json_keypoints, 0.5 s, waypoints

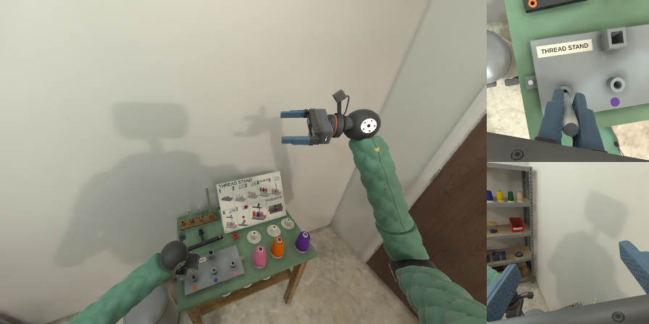R 619 -149 713, 18 98 -7, 94 -15 32, 110. L 510 213 130, 29 -2 -96, -8 -100 0, 11. Camera 149 -4 886, 84 -3 -54, -4 -100 0
{"right": {"points": [596.7, -266.6, 721.2, 558.0, -139.0, 692.2, 679.7, -158.9, 733.2]}, "left": {"points": [475.8, 215.0, 244.9, 509.3, 197.2, 130.0, 511.6, 228.1, 130.1]}}

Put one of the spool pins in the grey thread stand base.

{"right": {"points": [597.3, -266.5, 720.9, 558.6, -138.8, 691.9, 680.3, -158.8, 732.9]}, "left": {"points": [473.6, 214.5, 230.0, 507.2, 202.1, 115.0, 508.7, 222.1, 115.0]}}
